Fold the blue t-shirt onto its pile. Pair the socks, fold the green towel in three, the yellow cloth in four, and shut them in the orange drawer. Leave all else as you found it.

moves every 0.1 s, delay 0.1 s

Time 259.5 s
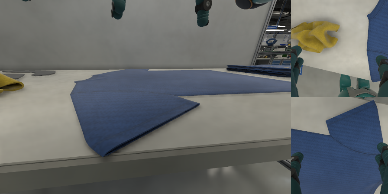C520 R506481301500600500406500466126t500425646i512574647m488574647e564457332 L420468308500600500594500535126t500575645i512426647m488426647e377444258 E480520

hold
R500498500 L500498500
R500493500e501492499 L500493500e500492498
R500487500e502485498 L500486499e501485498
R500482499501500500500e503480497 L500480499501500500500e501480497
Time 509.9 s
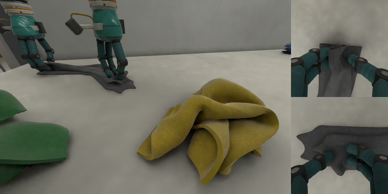C532 R474526328500600500431500572024t500479645i512520647m488520646e546467308 L404525350500600500483500599031t500525646i512477647m488477647e377463280 E500532

R502500499t500496500i500504500m500504500
R502500499 Lt500505500i500495500m500495500
R502500499t500496500i500504500m500504500
R502500499 Lt500505500i500495500m500495500
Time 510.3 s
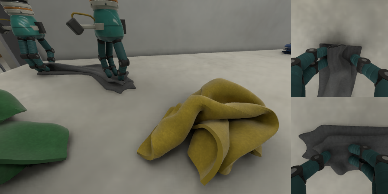C532 R475526327500600500431500572031t500475645i512524647m488524646e547467308 L404525350500600500483500599040t500529646i512472647m488472647e377463280 E500532

R502500499t500496500i500504500m500504500
Lt500505500i500494500m500494500
R501500499 L500499500t500504500i500496500m500496500
hold
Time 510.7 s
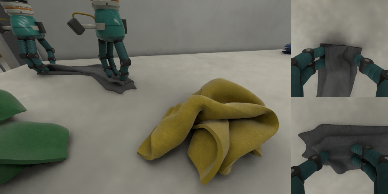C532 R476526327500600500431500572039t500471645i512528647m488528646e547467308 L404525350500600500483500599051t500534646i512467647m488467647e377463280 E500532

Rt500497500i500503500m500503500 Lt500504500i500496500m500496500
hold
R500500500i500502500m500502500
hold
R500499500t500499500i500501500m500501500
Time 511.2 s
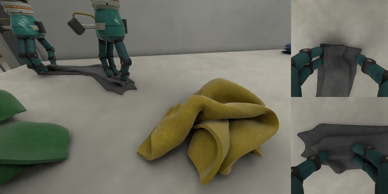C532 R476526327500600500431500572045t500468645i512530647m488530647e548467308 L404525350500600500483500599059t500539646i512463647m488463647e377463280 E500532

R500496500 L501497500
R500492500t500498500i500502500m500502500 L502493500
R500487500i500501500 L504487500
R500482500t500498500i500502500m500502500 L506483499
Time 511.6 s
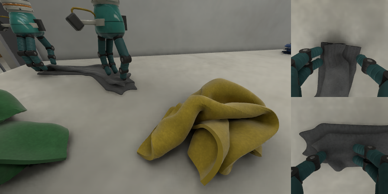C532 R476523327500600500431500572047t500467645i512532647m488532647e548466309 L404523350500600500483500599059t500539646i512462647m488462647e378463280 E500532

R500479500e499485501 L506481499
R500478500500499500500t500498500i500502500m500502500 L506480499
R503477500500496500500 L507478497
R506477500500493500500t500498500i500503500m500503500 L508478495
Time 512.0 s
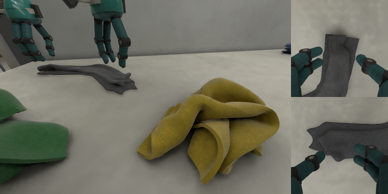C532 R476514327500600500430500571050t500465645i512533647m488533646e548461309 L407514349500600501483499599059t500539646i512462647m488462647e378460281 E500532

R511476499500491499500t500498500i500502500m500502500 L510476491
R516474499499491499500t500497500i500503500m500503500 L512474488
R521472499499491500500m500502500 L513472486
R524471498500491500500t500497500i500503500m500503500 L513470483
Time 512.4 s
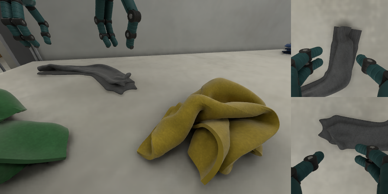C532 R482503326500600500421500561056t500463645i512536647m488536646e552455309 L412503345500600501483499599059t500539646i512462647m488462647e377455280 E500532

R527469498500491500500t500498500m500502500 L515468481
R527470498499492500500e524478496 L514469481
R517482499499495500500e516481496 L509481488
R505494500e503494499
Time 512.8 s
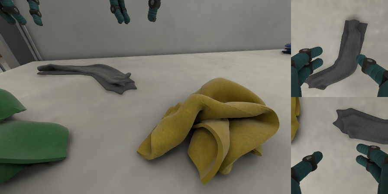C532 R493490326499600500414500551060t500461645i512538647m488538646e562448308 L418490337500600501483499599059t500539646i512462647m488462647e376450278 E500532

Re499499500
hold
L500499500
R503500499 L499502501
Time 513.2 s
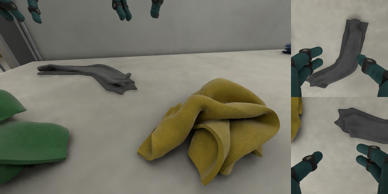C532 R493489326500600499414500550060t500461645i512538647m488538646e564446308 L418490337500600500483500599059t500539646i512462647m488462647e376450278 E500532

R518496500501497500500 L494510506500501500500
R535493501502494500500 L489518512500502500500
R543492501502492500500e539490490 L488521514500502500500
R542492501501492500500e538486487 L489522513500502500500
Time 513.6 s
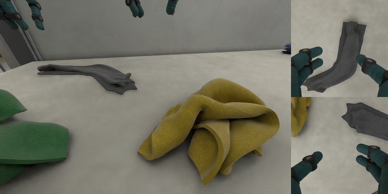C532 R504488326500600502411499545060t500461645i512538647m488538646e571446306 L415495340500600500485500599059t500539646i512462647m488462647e376451278 E500532

R539491500502493500500 L488521512500502500500e501505502
R537493500502493500500 L488520511500502500500
R536494501501492500500 L490518510500502500500
R534495501501492499500 L492520509
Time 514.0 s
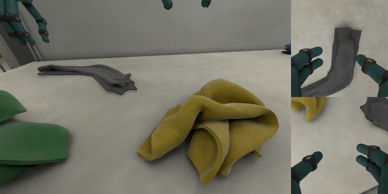C532 R521484326499600505406497534060t500461645i512538647m488538646e588442300 L410504345500600500488500599059t500539646i512462647m488462647e377454279 E500532

R531495501502493499500 L493518508500502500500
R529496501502493500500 L494517506
R528497501501492500500 L495515505501502501500
R526498502501493500500 L496515503
